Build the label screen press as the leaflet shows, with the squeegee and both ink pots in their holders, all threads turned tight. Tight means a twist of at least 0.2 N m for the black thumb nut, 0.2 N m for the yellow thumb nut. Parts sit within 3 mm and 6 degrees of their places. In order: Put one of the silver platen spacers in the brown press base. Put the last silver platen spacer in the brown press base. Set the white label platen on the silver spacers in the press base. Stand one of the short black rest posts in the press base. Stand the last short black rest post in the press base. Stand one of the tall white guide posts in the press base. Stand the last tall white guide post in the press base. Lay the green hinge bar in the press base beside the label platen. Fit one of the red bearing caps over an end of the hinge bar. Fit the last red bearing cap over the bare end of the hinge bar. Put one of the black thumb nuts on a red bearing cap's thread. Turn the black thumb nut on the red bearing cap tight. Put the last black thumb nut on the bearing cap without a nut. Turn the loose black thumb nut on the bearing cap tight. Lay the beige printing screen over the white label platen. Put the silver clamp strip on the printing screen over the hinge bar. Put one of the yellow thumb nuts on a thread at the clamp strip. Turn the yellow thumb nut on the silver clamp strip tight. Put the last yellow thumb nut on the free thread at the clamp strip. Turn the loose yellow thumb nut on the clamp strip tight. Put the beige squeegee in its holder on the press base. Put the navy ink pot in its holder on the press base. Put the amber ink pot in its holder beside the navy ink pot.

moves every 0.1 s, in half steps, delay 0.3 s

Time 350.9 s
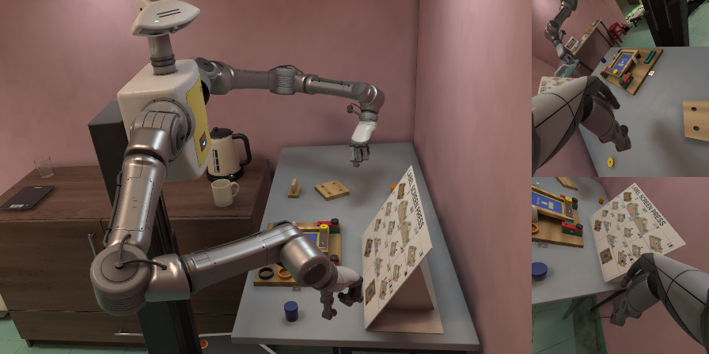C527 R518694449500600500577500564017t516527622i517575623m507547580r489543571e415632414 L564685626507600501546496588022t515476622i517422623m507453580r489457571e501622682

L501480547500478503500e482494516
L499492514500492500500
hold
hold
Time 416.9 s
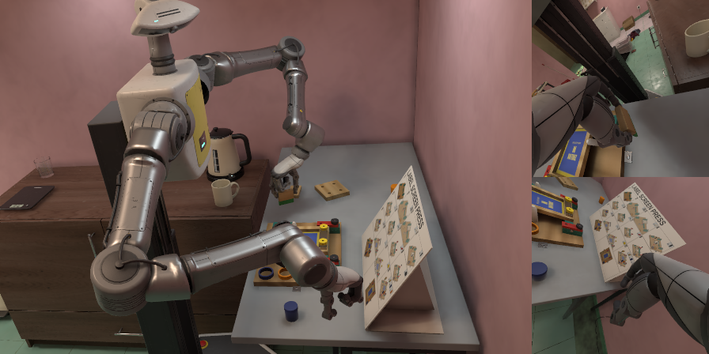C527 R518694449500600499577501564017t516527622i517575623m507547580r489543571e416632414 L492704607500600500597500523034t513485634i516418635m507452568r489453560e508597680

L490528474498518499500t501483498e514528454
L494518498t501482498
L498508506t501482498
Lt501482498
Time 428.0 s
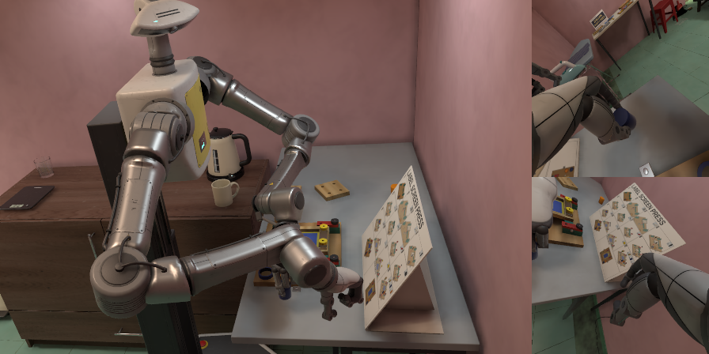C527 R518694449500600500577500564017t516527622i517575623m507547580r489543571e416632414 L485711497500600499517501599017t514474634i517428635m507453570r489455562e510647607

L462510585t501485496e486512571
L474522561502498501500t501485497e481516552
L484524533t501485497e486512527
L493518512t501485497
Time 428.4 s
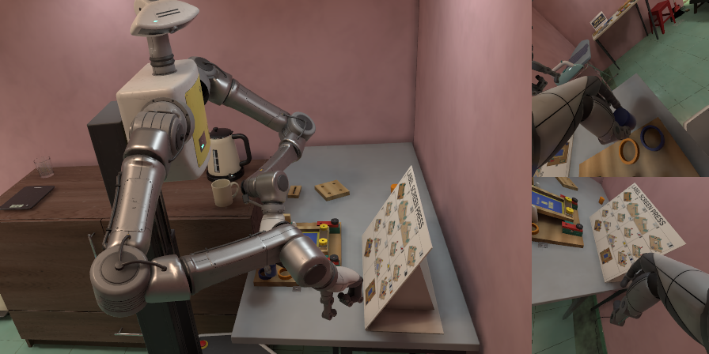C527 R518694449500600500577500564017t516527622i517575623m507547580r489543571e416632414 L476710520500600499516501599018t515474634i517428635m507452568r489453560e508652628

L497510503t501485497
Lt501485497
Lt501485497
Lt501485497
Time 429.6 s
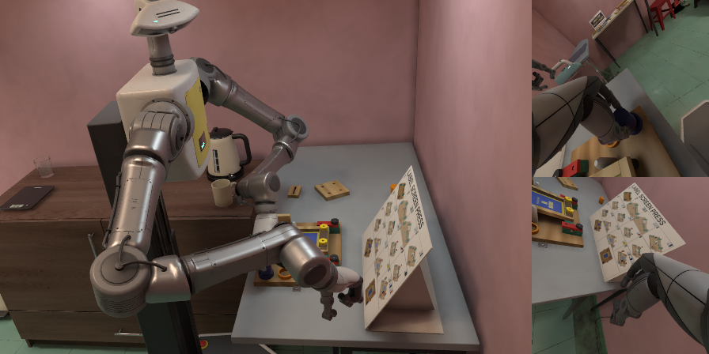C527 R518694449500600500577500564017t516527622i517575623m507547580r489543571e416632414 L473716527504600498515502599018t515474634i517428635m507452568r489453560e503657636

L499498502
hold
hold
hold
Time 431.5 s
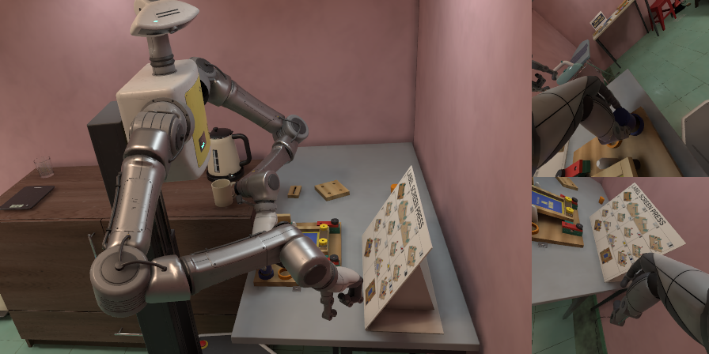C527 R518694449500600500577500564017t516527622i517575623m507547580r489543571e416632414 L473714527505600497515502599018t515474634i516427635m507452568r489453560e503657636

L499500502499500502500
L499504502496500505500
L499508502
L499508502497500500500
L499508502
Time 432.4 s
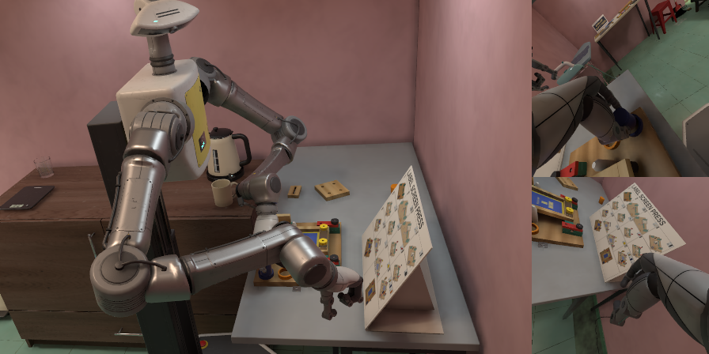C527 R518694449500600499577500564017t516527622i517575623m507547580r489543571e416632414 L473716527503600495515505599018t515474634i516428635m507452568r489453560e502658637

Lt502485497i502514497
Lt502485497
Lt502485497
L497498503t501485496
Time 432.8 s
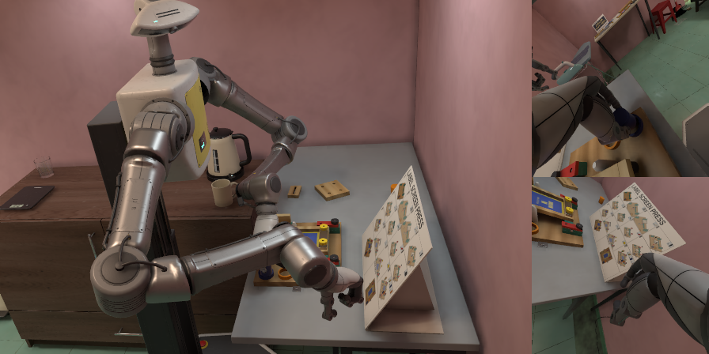C527 R518694449500600500577500564017t516527622i517575623m507547580r489543571e416632414 L473716527503600495515505599018t515474634i516427635m507452568r489453560e502658637

L499492502t501486496
L499488502t501486496
Lt501486497
Lt501486497
Lt501486497
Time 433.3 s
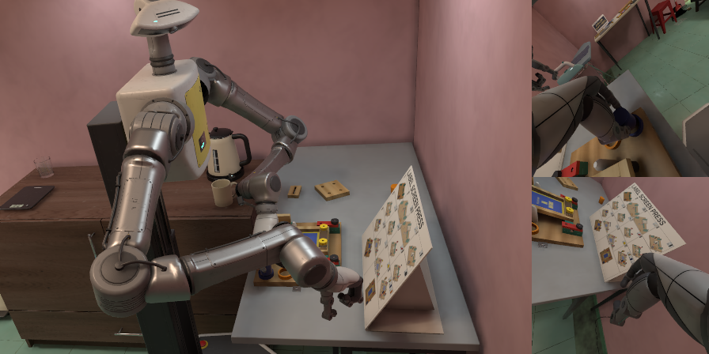C527 R518694449500600500577500564017t516527622i517575623m507547580r489543571e416632414 L473715527503600495515505599018t515473634i517427636m507452568r489453560e502658637

Lt501485497
L497500503502500501500t501485497
L499502504506500505500t501485497
L499504504509500505500t501486497
L497506503507500503500t501486497
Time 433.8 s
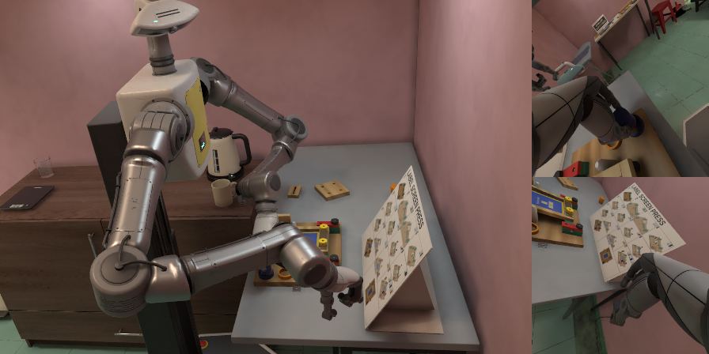C527 R518694449500600500577500564017t516527622i517575623m507547580r489543571e416632414 L473715527503600495515504599018t515474634i517427636m507452568r489453560e502658637

L497506503t501486497
L497508503502500501500t501486497
L497508503t501486497
L499508502t501486497
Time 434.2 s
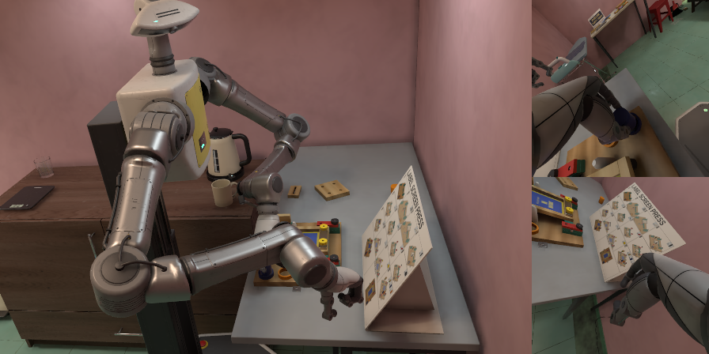C527 R518694449500600500577500564017t516527622i517575623m507547580r489543571e416632414 L473716527500600501515500599018t515474634i517427636m507452568r489453560e504656635

L499508502t501486497
L497508500t501486497
L497506500t501486497
Lt501485496
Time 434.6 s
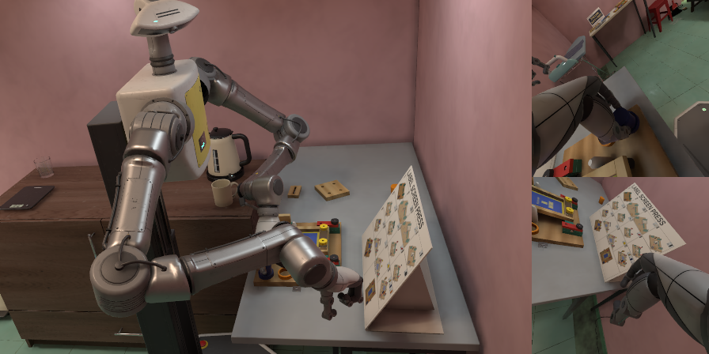C527 R518694449500600500577500564017t516527622i517575623m507547580r489543571e416632414 L473718528499600501515499599018t515474634i517427636m507452568r489453560e504656635

L499498502t501485496
Lt501485496
Lt501485496
Lt501485497
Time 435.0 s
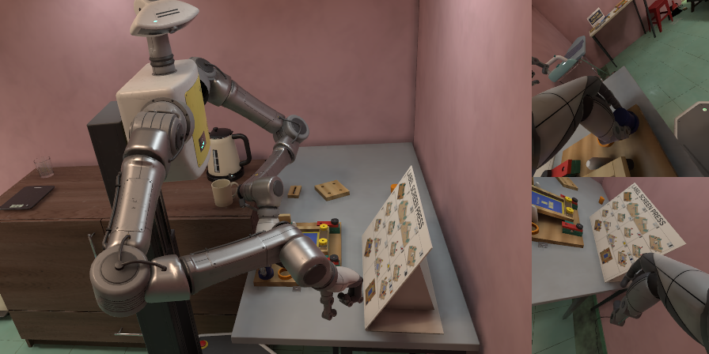C527 R518694449500600500577500564017t516527622i517575623m507547580r489543571e416632414 L473719527499600501515499599018t515474634i517427636m507452568r489453560e503657635

Lt501485497
Lt501485497
Lt500491498i501509498
L497498503t500498500i500501500
Lt500501500i500499500
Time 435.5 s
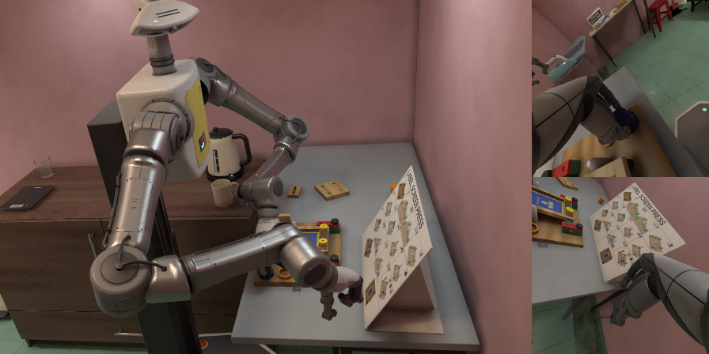C527 R518694449500600500577500564017t516527622i517575623m507547580r489543571e416632414 L473719527499600501515499599018t515474634i517427636m507452568r489453560e503657635

L499496502
Lt500501500i500499500
L499494502
L497492503t499504500i500496500
L497488503t499507500i500492500m500501505r500502504
L499476502t499507500i500491500m500501506r500501505
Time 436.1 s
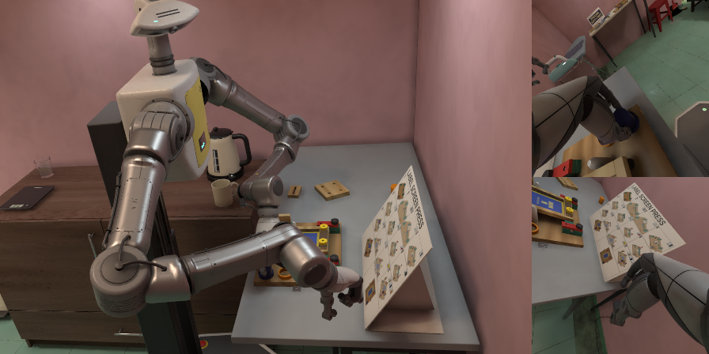C527 R518694449500600500577500564017t516527622i517575623m507547580r489543571e416632414 L473719527499600501515499599021t514476634i516425636m507452568r489453560e504657635

L500452503m500500506r500501506
L507434511500498500500t500501500i500498500m500500507r500501506
L524430527500490500500r500501505
L545444546500482500500t500499500m500500504r500501504
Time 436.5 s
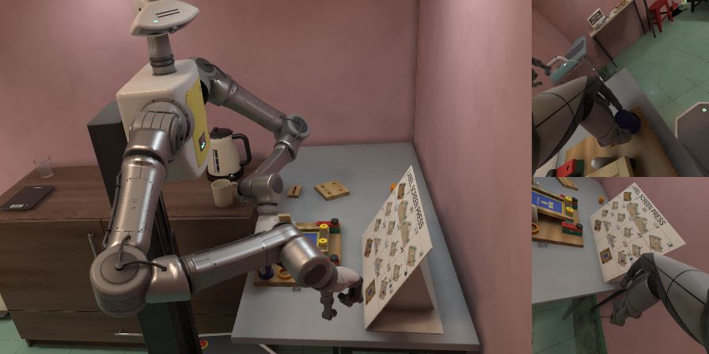C527 R518694449500600500577500564017t516527622i517575623m507547580r489543571e416632414 L473715527499600501515499599030t513482634i516418636m507453572r489455564e505655635

L567472564500476500500i500500499r500501502
L581496575500472500500
L585506579500468500500
L585508579500468500500e475478582
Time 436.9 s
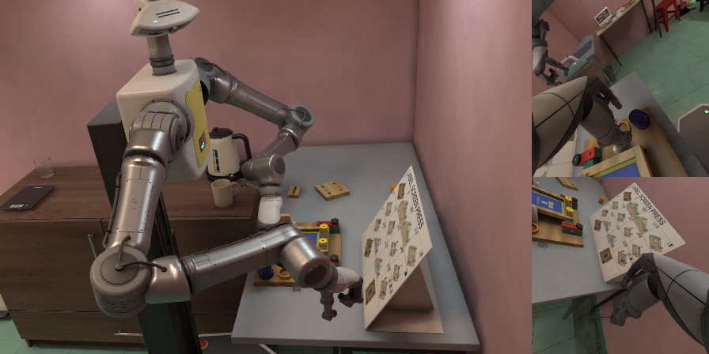C527 R518694449500600500577500564017t516527622i517575623m507547580r489543571e416632414 L479702533499600501507499600032t513483634i516416636m507453579r489456570e509648641

L584510578501468498500e474478577
L585510579501468498500e472478570
L585510579500468497500e471480564
L585510579500468497500e472480557
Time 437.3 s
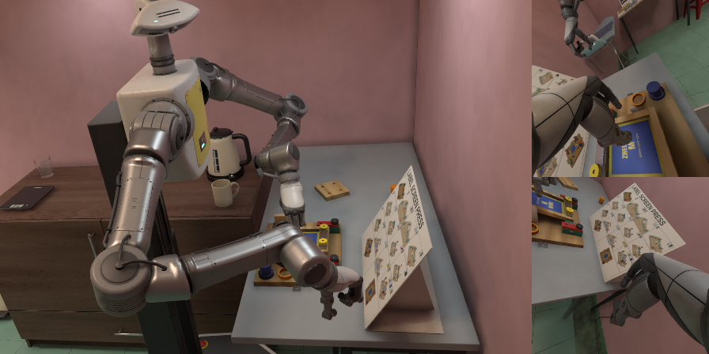C527 R518694449500600500577500564017t516527622i517575623m507547580r489543571e416632414 L498702549498600500485500599032t513483634i516416635m507453580r489457571e504643661

L584510578500470500500e472482547
L585508579500468500500e475482541
L585510579501468498500
L585510579501468498500
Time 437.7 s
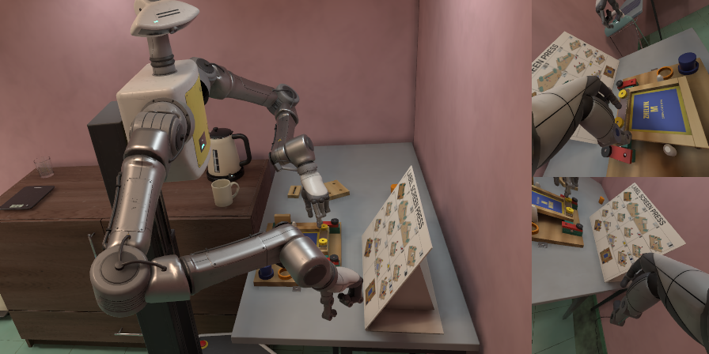C527 R518694449500600500577500564017t516527622i517575623m507547580r489543571e416632414 L517705566499600500461500592032t513483634i516416635m507453580r489457571e498639676

L585508579500468497500
L585508579500468497500
L585510579501468498500
L585508579501468498500
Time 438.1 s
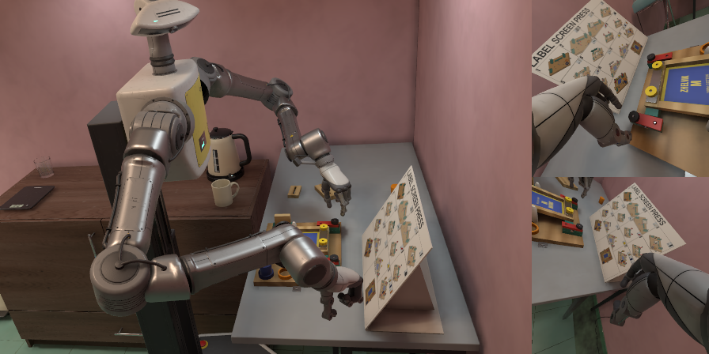C527 R518694449500600500577500564017t516527622i517575623m507547580r489543571e415632414 L536707583498600500441499580032t513483634i516416635m507453580r489457571e493635684

L585508579500468497500e502492504
L585508579500468497500e506494499
L585508579501468498500
L585508576501468498500
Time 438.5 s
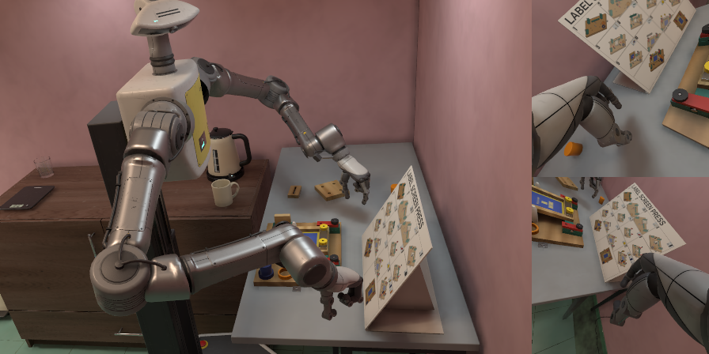C527 R518694449500600500577500564017t516527622i517575623m507547580r489543571e415632414 L556709600499600500423499564032t513483634i516416635m507453580r489457571e490634687

L585508576501468498500
L582508576501470498500
L579508571501472498500
L571506562501474498500
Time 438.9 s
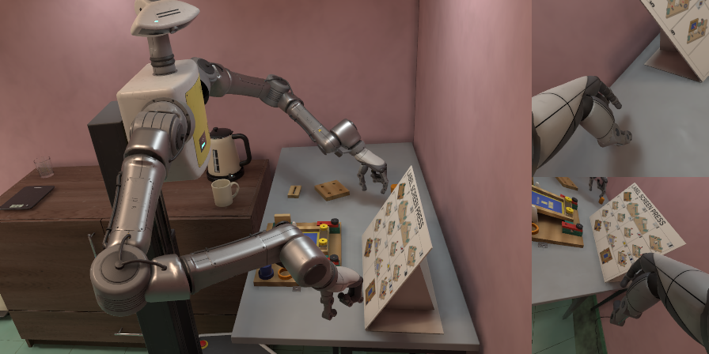C527 R518694449500600499577500564017t516527622i517575623m507547580r489543571e415632414 L575711617499600499410500543032t513483634i516416635m507453580r489457571e492633686

L547504543501480498500
L526502526503488497500
L510498510
hold
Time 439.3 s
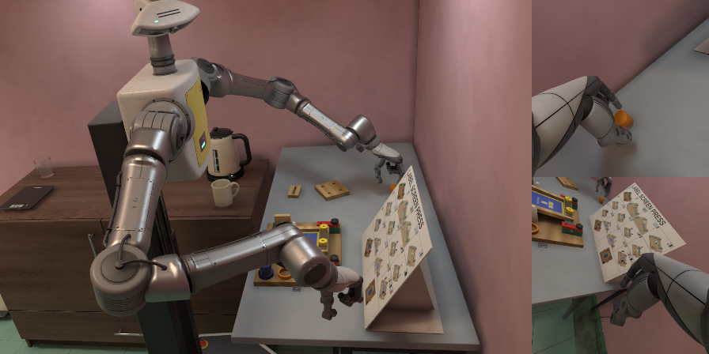C527 R518694449500600499577500564017t516527622i517575623m507547580r489543571e415632414 L593713632499600499403499523032t513483634i516416635m507453580r489457571e496633681

hold
hold
hold
L501504496i500501500
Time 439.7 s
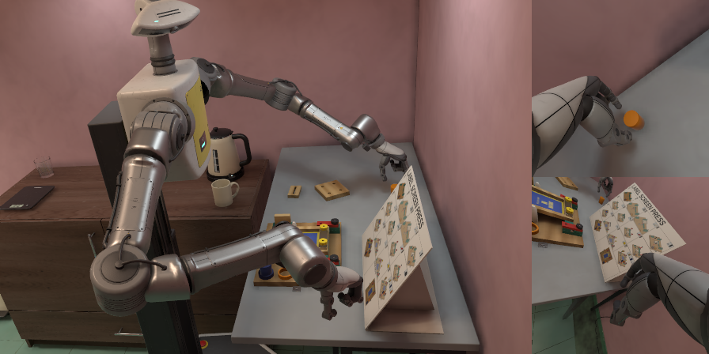C527 R518694449500600499577500564017t516527622i517575623m507547580r489543571e415632414 L597714636500600500402500517032t513483634i516416635m507453580r489457571e497634680

L503512493i500500501
L505520491t500495499i500504500
L502528491t500499500i500501500
L501532496t500499500i500502500
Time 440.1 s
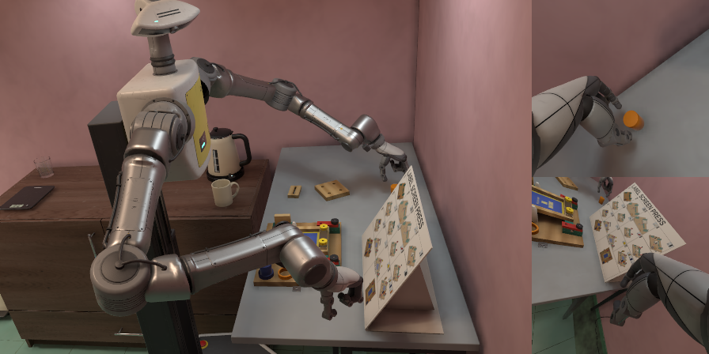C527 R518694449500600499577500564017t516527622i517575623m507547580r489543571e415632414 L597714635500600500402500518032t513483634i516416635m507453580r489457571e497635679

L500530500t500495499i500506499m500500499r500500499
L497522500t500499500i500501500m500500501r500500501
L496514502t500498500i500502500r500500501
Lt500502501i500498501m500500501
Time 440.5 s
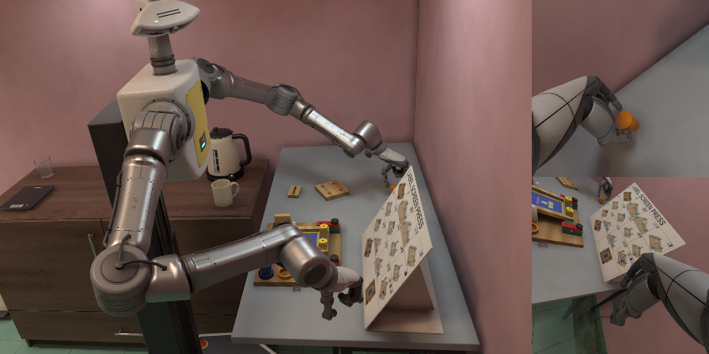C527 R518694449500600500577500564017t516527622i517575623m507547580r489543571e415632414 L598720633500600500402500518029t513481634i516418635m507453580r489457571e498638675

Li500499500
hold
hold
Lt501496500i500504500
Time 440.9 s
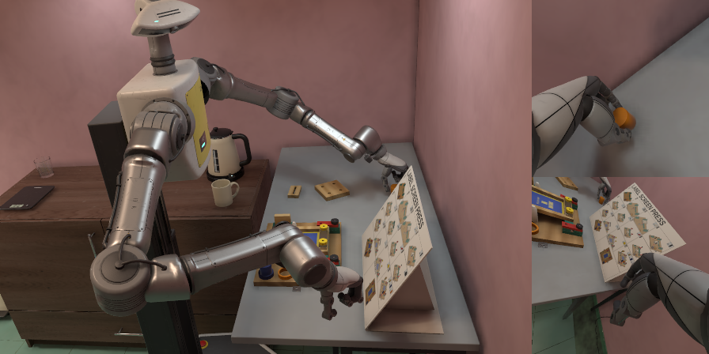C527 R518694449500600500577500564017t516527622i517575623m507547580r489543571e415632414 L598724633500600500402500518026t514479634i516420635m507453580r489457572e498641673

Lt501494500
Li500504500
Lt501495500i500504500
Lt501496500i500504500
Lt500500499i500501500
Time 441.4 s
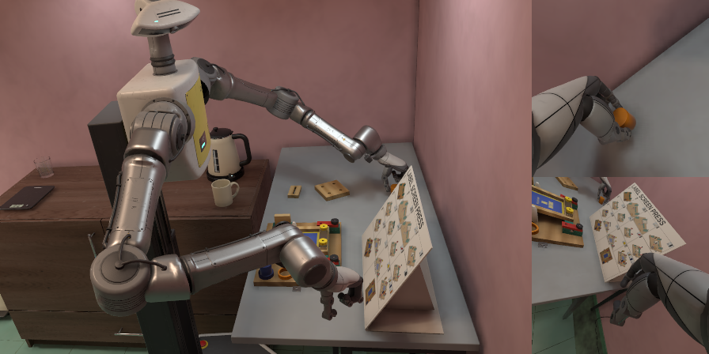C527 R518694449500600500577500564017t516527622i517575623m507547580r489543571e415632414 L598724633500600500402500518022t514476634i517423635m507453580r489457572e498641673

Lt500495499i500505499m500500499r500500499
Lt501489498i501510498m500500496r500500497
Lt501485497i501514497
Lt501486497m500500497r500500497
L497492500t501485496i502515496m500500497r500500497e508488499
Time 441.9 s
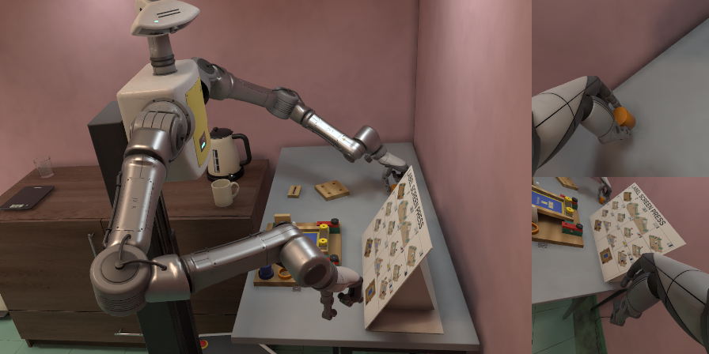C527 R518694449500600500577500564017t516527622i517575623m507547580r489543571e415632414 L598724633500600500402500518019t515474634i517424635m507453580r489457572e498641674

L497482500t501485496m500500497r500500497e507482503
L497464500t501485496m500500497r500500497e504478511
L496442502499500502500t501485497m500500497r500500497
L489424494499502502500t501485497m500500497r500499497
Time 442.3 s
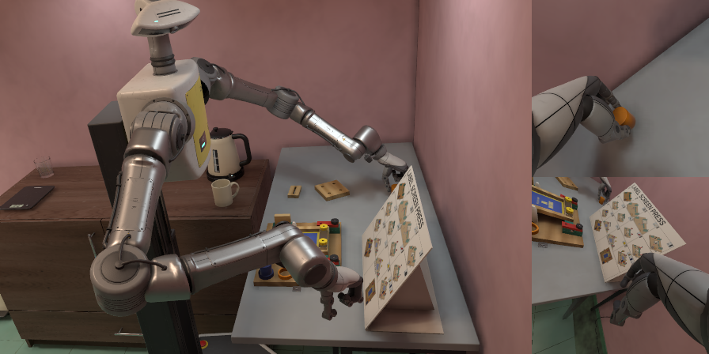C527 R518694449500600500577500564017t516527622i517575623m507547580r489543571e415632414 L598723633500600500402500518017t515472634i516426635m507453576r489456568e499640674

L477418481500506500500t501485497m500500497r500499497
L458428463500512500500t501485496m500500497
L440448444499516502500t501485496m500499497r500499498
L424470429499520502500t501485496
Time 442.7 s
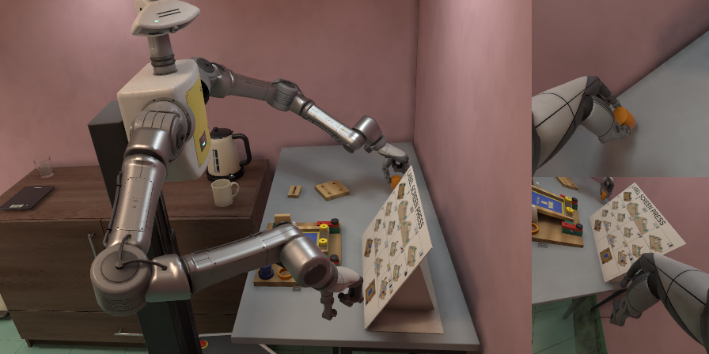C527 R518694449500600500577500564017t516527622i517575623m507547580r489543571e415632414 L597712632500600500402500518017t515472634i517426635m507453571r489456564e499633679

L416488420500522500500t501485496r500499499
L411498416500524500500t501485497r500499499e493508502
L411500416499524502500t501485497
L413500417499524502500t501485496
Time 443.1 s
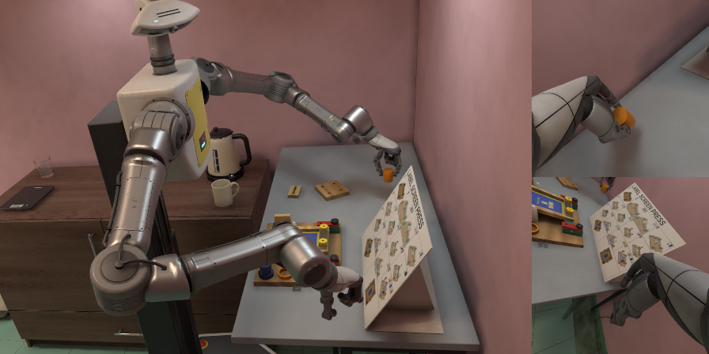C527 R518694449500600500577500564017t516527622i517575623m507547580r489543571e415632414 L585700621500600500404501529017t515472634i517426635m507452568r489455561e495628685

L411502416500524503500t501485496i502514497
L410500415499524502500t501485496
L411498416499524502500t501485496
L413498417499522502500t500486496e514520473
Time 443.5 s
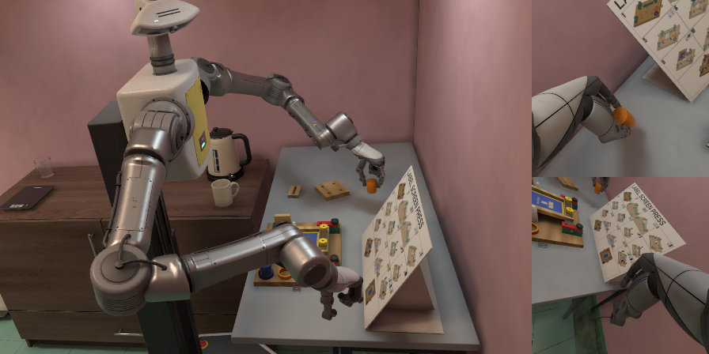C527 R518694449500600500577500564017t516527622i517575623m507547580r489543571e415632414 L567700603501600500411501545017t515472634i517426635m507452568r489454560e493631686

L413500417499522502500t500486496
L413500417500524500500t500486496
L414498418500524500500t500486497
L413498420499524502500t500486497
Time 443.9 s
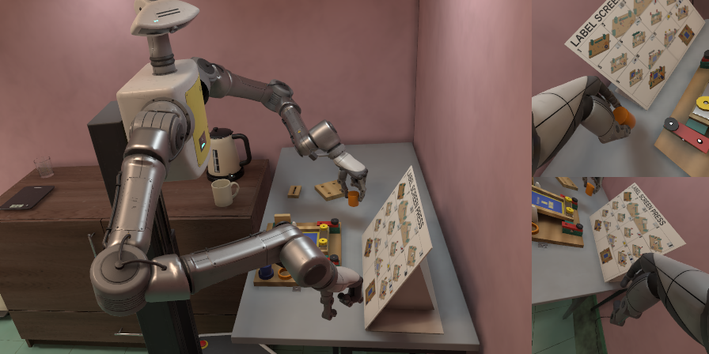C527 R518694449500600500577500564017t516527622i517575623m507547580r489543571e415632414 L548700584501600500420501560017t515472634i517425636m507452568r489454560e494637681

L411498419499524502500t500486497
L413498417500522500500t501485496e522528438
L414498418500522500500t501485496
L413498417499524502500t501485496
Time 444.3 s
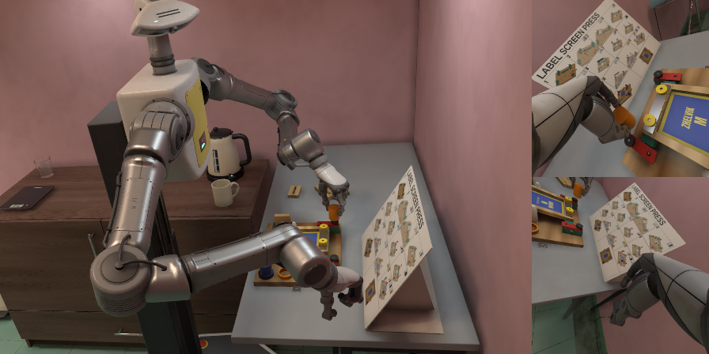C527 R518694449500600500577500564017t516527622i517575623m507547580r489543571e416632414 L529700565501600500432501573017t515472634i517426636m507452568r489454560e497644672

L414498418499524502500t501486496
L415500421500522500500t501486497
L418504424500520500500t501486497e508526417
L427518434499518502500t501486497e502524427
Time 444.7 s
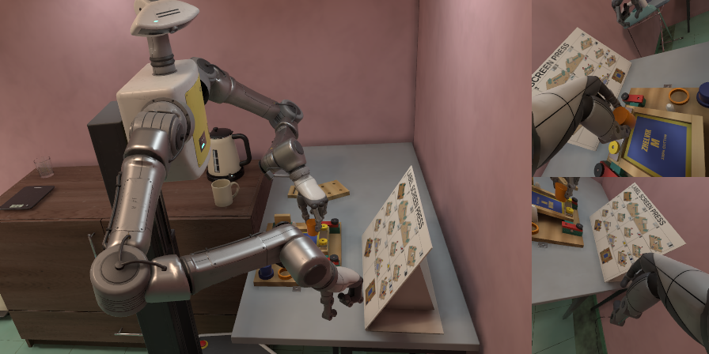C527 R518694449500600499577500564017t516527622i517575623m507547580r489543571e416632414 L510700547500600500446500584017t515472634i517426636m507452568r489454560e501651657

L445538451499514502500t501485496i501514496
L465548470499510502500t501485496
L483548489t501485496
L493542499t501485497
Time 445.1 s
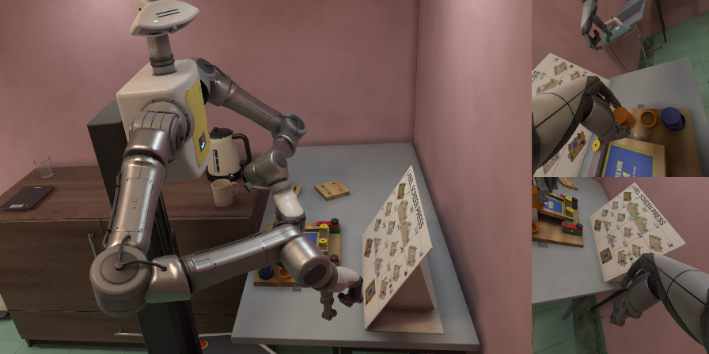C527 R518694449500600500577500564017t516527622i517575623m507547580r489543571e416632414 L492702530500600500459500591017t515472634i517426636m507452568r489454560e502658640

L497528503t501486497
L499514502t501486497
Lt501485496
L499500502t501485496
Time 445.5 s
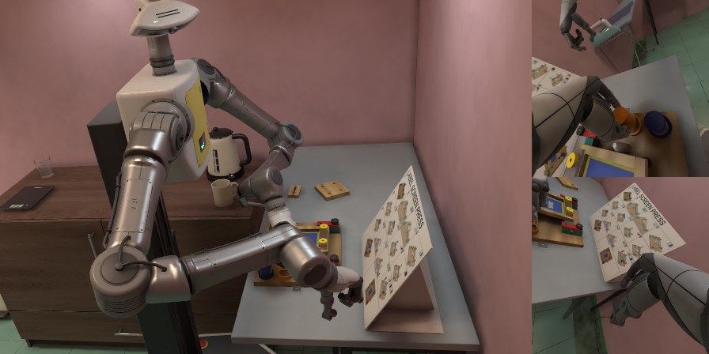C527 R518694449500600500577500564017t516527622i517575623m507547580r489543571e416632414 L488713525500600500463500593017t515472634i516426635m507452568r489454560e497663636

Lt501485497
L499498504t501485497
Lt501485497
Lt501485496
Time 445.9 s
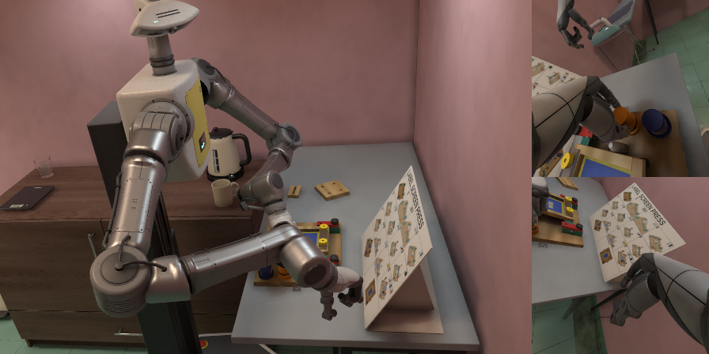C527 R518694449500600500577500564017t516527622i517575623m507547580r489543571e416632414 L488715525500600500463500593017t515472634i516426635m507452568r489454560e496664636

Lt501485496
Lt500485496
Lt500485496
Lt500485496
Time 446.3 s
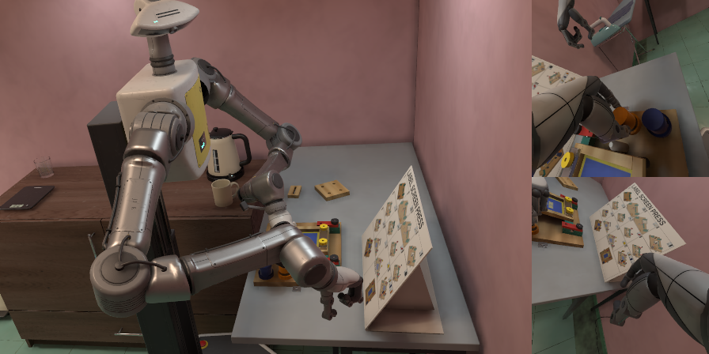C527 R518694449500600500577500564017t516527622i517575623m507547580r489543571e416632414 L488715526500600500463500593017t515472634i516426635m507452568r489454560e496664636

Lt500485496
L499498504t500485496
L499500504501500498500t500485496
L499504502t500485496
L499506502t500485497
L497508503t500485497
L497508503t500485496
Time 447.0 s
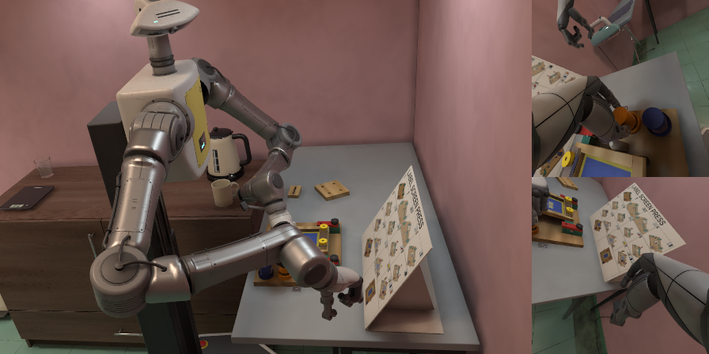C527 R518694449500600500577500564017t516527622i517575623m507547580r489543571e416632414 L488715526500600500463500593017t515472634i516426635m507452568r489454560e496664636

L499506502t500485496
L499506502t500485496
L497508503t500485496
L497508503t500485496
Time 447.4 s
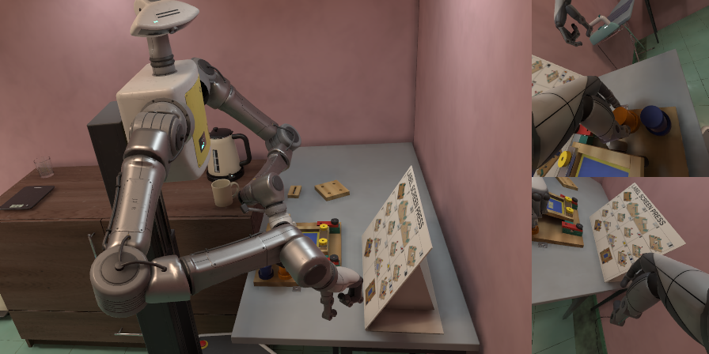C527 R518694449500600500577500564017t516527622i517575623m507547580r489543571e416632414 L488717526500600500463500593017t515472634i516426635m507452568r489454560e496665636

L499506502t500485496
Lt500486496
Lt500486496
Lt500485497
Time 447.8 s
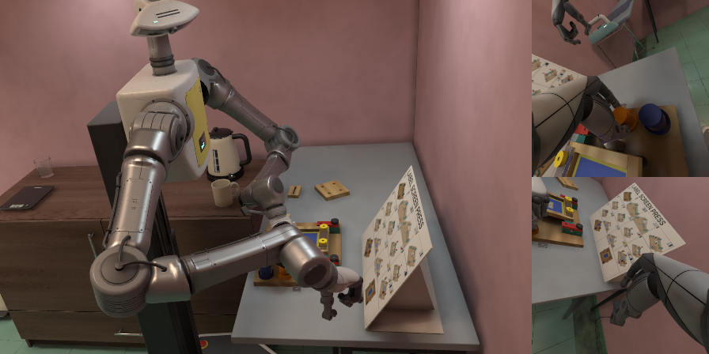C527 R518694449500600500577500564017t516527622i517575623m507547580r489543571e416632414 L488719526500600500463500593017t515472634i516426635m507452568r489454560e495666637

Lt499485497
Lt500489498i502511498
Lt500496499i501504499
Lt500500499i500499500
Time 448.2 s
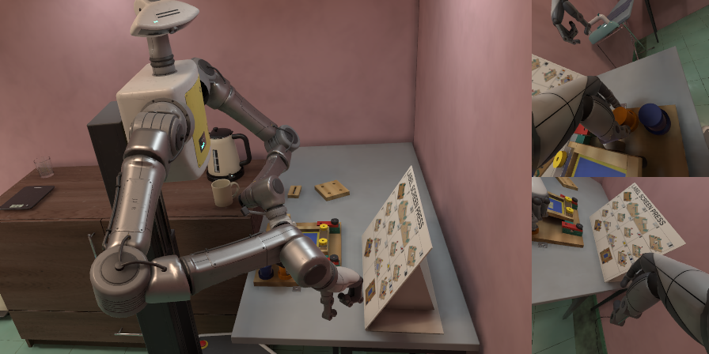C527 R518694449500600500577500564017t516527622i517575623m507547580r489543571e416632414 L488719526500600500463500593017t515473634i516426635m507452568r489454560e495666637

L497496503t500501500
L497494503i500499500
Lt500501500
L499494502t500503500i500497500
